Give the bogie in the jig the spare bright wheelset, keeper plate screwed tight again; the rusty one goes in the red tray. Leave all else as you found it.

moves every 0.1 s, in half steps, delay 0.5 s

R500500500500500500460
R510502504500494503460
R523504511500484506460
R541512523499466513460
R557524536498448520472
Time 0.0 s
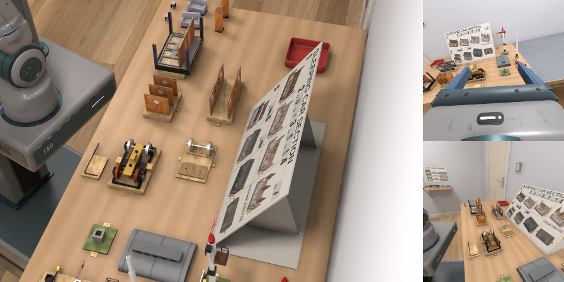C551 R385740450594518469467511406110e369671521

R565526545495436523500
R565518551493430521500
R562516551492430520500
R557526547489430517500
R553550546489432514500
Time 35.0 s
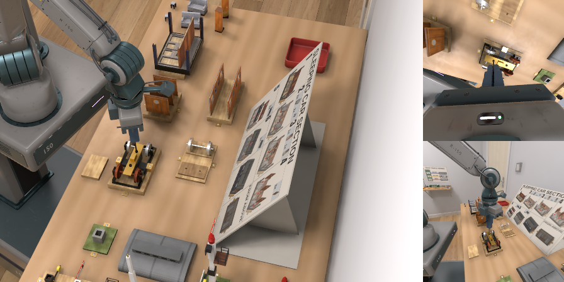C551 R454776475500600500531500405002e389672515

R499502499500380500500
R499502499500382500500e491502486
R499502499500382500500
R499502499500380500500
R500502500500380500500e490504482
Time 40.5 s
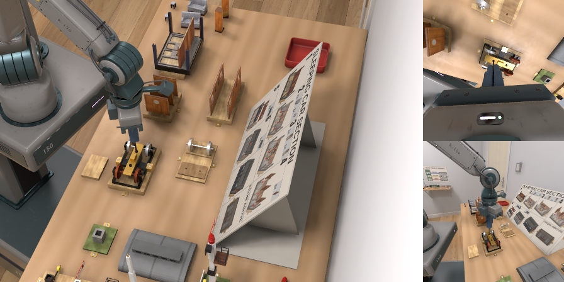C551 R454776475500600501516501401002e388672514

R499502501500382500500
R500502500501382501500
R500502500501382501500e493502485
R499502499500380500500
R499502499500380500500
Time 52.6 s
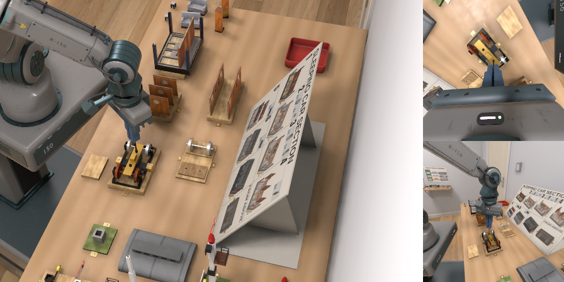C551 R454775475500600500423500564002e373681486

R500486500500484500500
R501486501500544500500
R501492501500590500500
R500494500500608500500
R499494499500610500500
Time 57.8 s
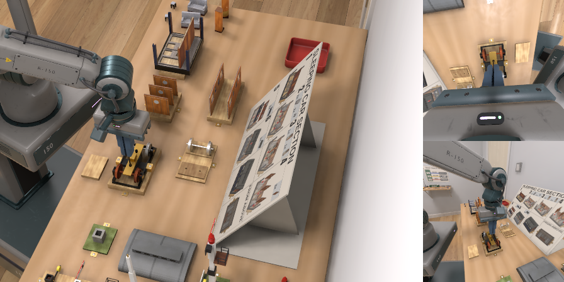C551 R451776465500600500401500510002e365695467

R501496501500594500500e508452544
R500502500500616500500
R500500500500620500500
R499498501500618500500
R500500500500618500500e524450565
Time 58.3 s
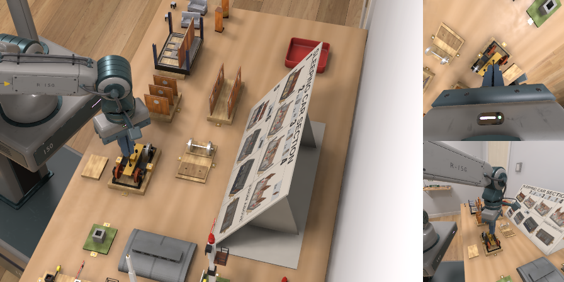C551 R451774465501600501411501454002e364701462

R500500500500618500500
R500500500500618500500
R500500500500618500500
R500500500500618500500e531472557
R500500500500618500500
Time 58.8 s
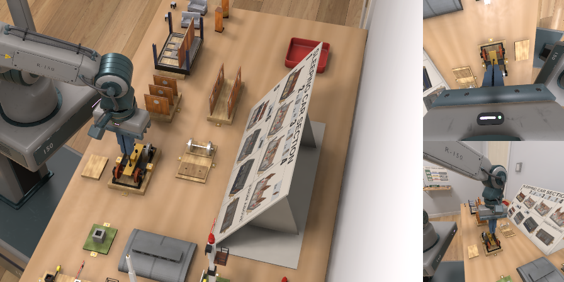C551 R451774465501600500425500566002e369686479

R499500501500620500500
R501498501499618499500e523486539
R500500500500618500500
R499500499501618499500
R501500501500618500500
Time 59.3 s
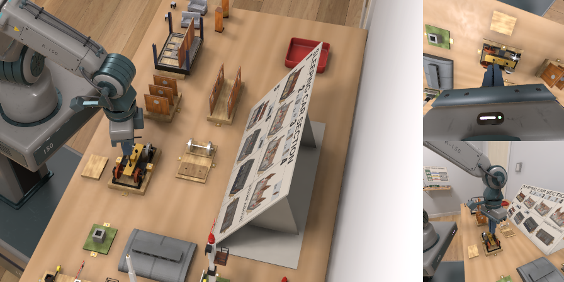C551 R451774465500600500516500599002e378676496

R500500503500618500500
R500500500500618500500e510496513
R500498500500620500500
R500500500500620500500
R500500500500618500500
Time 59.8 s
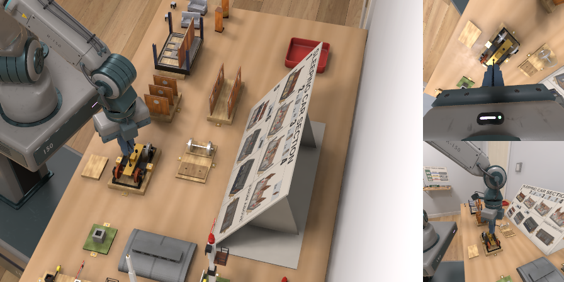C551 R451774465501600500596499529002e384674505

R500500500500618500500
R501500499500618500500
R501500499500610500500
R500502500500570500500
R499504501e497502494
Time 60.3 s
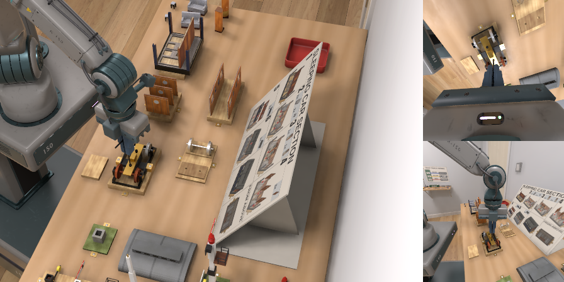C551 R451774465500600501567500426002e387673509

R499508499500504500500
R499508499
R501506501
hold
hold
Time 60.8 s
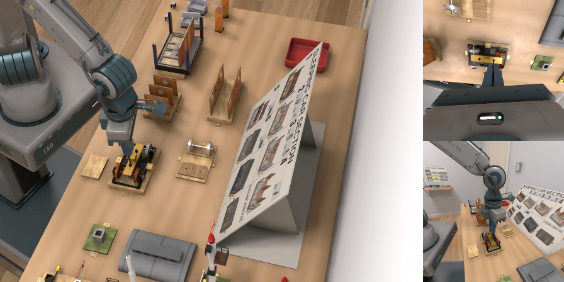C551 R451775465501600501487501401002e388673510

R501502499
R501498499
hold
hold
R500504500
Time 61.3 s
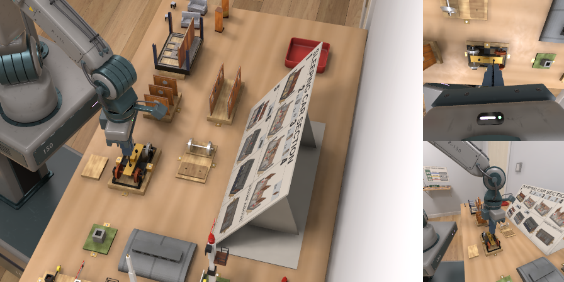C551 R451775465500600501486501401002e388673509

R500508500
hold
hold
R500502500500450500500
R499502501500400500500
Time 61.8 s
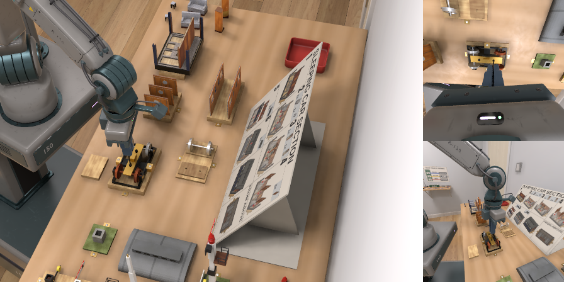C551 R451775465501600501487501401002e388673509

R499502501500382500500
R500502500500380500500e490502487
R500502500500380500500
R500502500500380500500
R500502500500380500500e487504482
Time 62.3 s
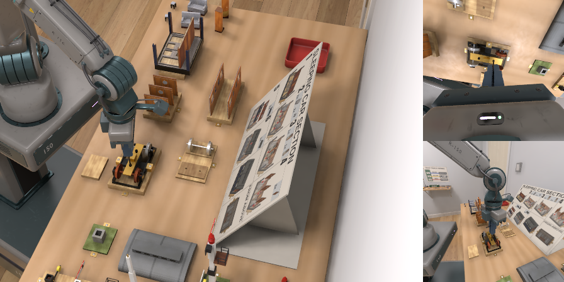C551 R451776465500600501523501403002e388673509

R500502500500380500500
R499502499501380499500
R500502500500380500500e481506473
R501502499500380500500
R501502499500380500500
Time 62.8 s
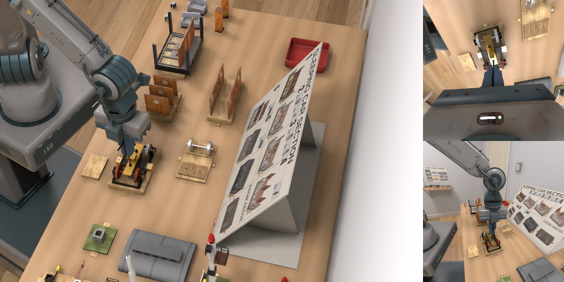C551 R451776465500600500598500478002e385674506

R501502499500380500500e472516460
R501502499499380499500
R501502499501380499500e464526443
R501502499501380499500
R501502499501380499500
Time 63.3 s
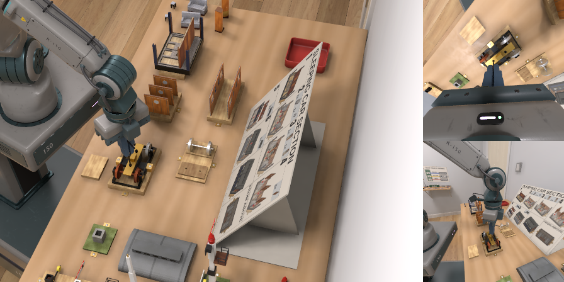C551 R451775465500600500562500578002e380675499

R503502500500380497500e463544429
R503502500501380499500
R503500500501380499500
R503500500501380499500
R501500501501380499500e477564431
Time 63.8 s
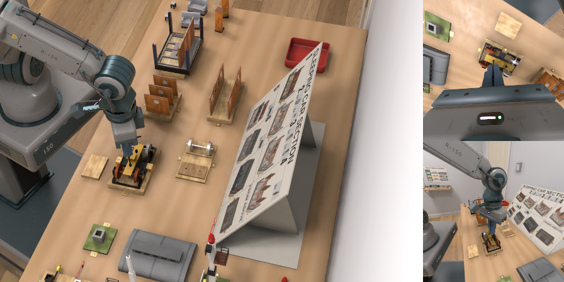C551 R451775465500600500456500590002e372682484

R500500500501380499500
R500500500501388499500
R500494500501432499500
R500490500500484500500
R501490501500546500500
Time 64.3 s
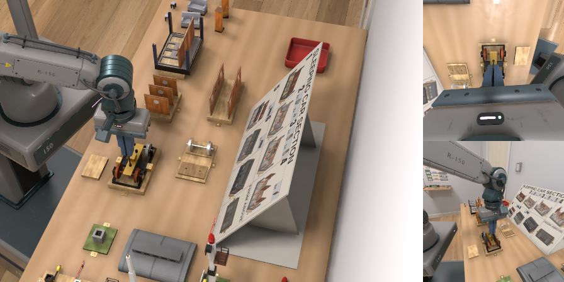C551 R451775465500600500400500499002e365697466

R501496501500594500500e506452542
R500500500500616500500
R499500499500618500500
R500500500500618500500
R500500500500618500500e523448566
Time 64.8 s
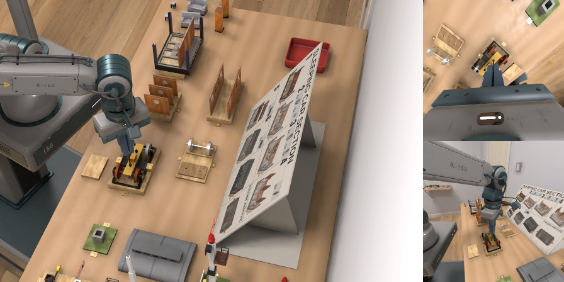C551 R451774465501600501407501462002e363702461

R499500501500618500500
R499500501500618500500
R500498500500620500500e532462564
R500500500501620499500
R500500500501618499500
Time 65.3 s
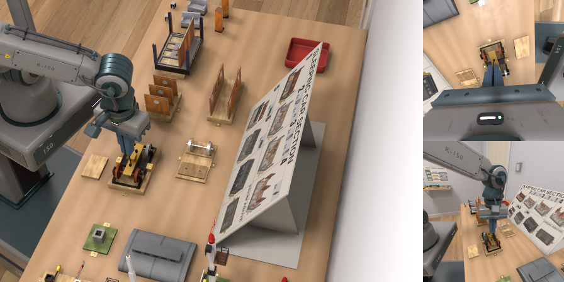C551 R451774465501600500425500566002e368687478

R501500501500616500500e531480549
R500498500500618500500
R499500499500618500500
R500500500500618500500e520492525
R501500501500618500500
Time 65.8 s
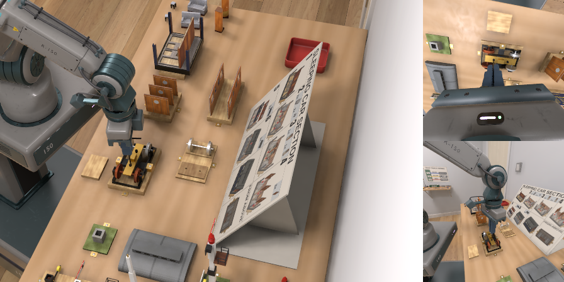C551 R451774465501600500538499593002e377677496

R500500500500618500500
R500500503500618500500
R500500500500620500500
R500500500500620500500e506500506
R500500500501618499500
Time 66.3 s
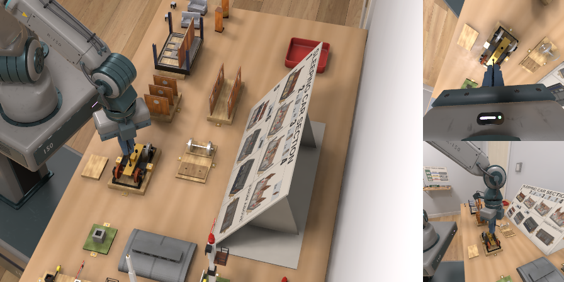C551 R451774465501600500598499518002e384674505

R499500499501618499500
R500498500500618500500
R501500499500610500500
R500502500500570500500
R500504500
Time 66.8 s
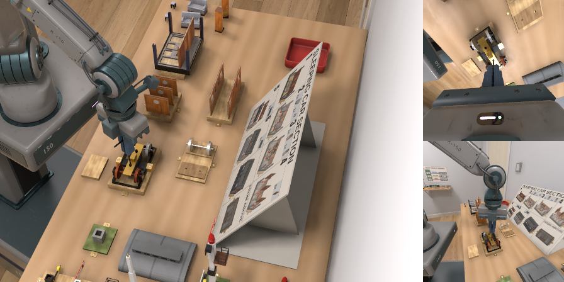C551 R451774465501600501549500413002e386673508

R500506500500504500500
R500510500
hold
hold
R500502500500450500500
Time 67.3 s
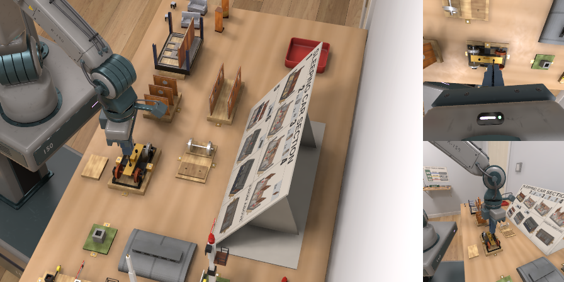C551 R451775465501600501487501401002e388673510

R500502500500400500500e491502486
R500502500500382500500
R500502500500380500500
R499502501500378500500
R500502500500378500500e488504483
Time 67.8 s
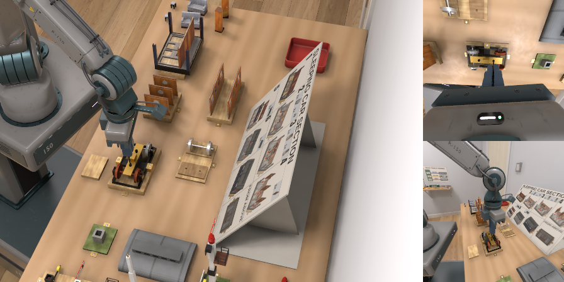C551 R451775465501600500512500401002e388673509

R500502500500380500500
R500502500500380500500
R500502500500378500500e483506475
R500502500500378500500
R500502497500380500500
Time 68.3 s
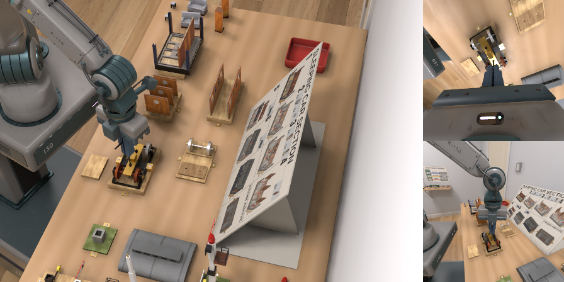C551 R451775465501600500590500457002e386673506

R501502499500380500500e475514462
R501502499500378500500
R501502499501378499500e465522447
R501502499500380497500
R501502499500380497500e462534436
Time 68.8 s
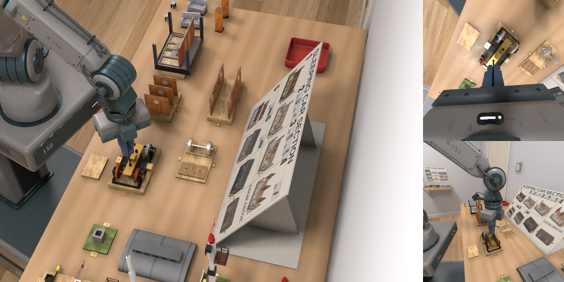C551 R451775465500600500578500562002e381675500

R503502500500378500500
R503502500500378500500
R503502500501380499500e466552426
R501500499501380499500
R501500499501378499500
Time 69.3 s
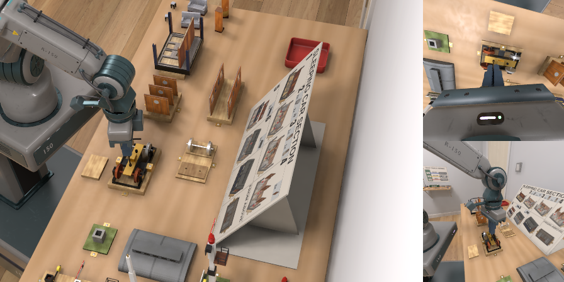C551 R451775465501600500478500598002e373681487

R501500501501378499500
R501500501501380499500e483568437
R500500500501390499500
R500494500501430499500
R500488500500482500500
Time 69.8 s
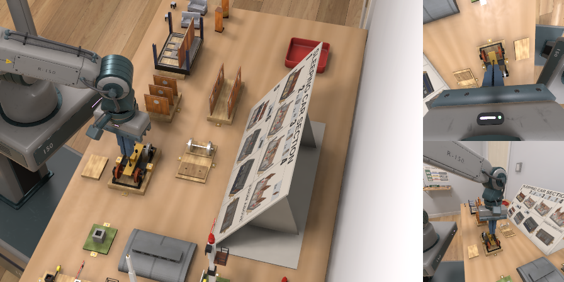C551 R451775465500600500402500522002e365694468

R501490501500546500500
R501496501500594500500
R500500500500614500500e508442552
R499500499500618500500
R499500499501620499500
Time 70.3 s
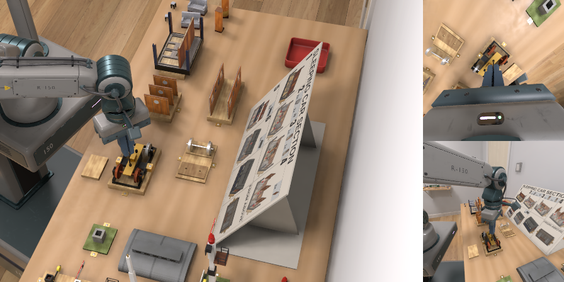C551 R451774465501600501413501450002e363706458

R500500500501620499500
R500500500500618500500e527450567
R500500500500618500500
R499500501500618500500
R499500501500618500500e534468563
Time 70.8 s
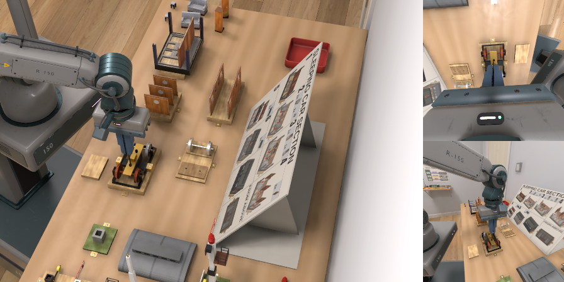C551 R451774465501600501412501548002e366690473

R501500501500618500500
R500498500500618500500
R500498500500618500500e529482542
R500500500501618499500
R500500500501618499500
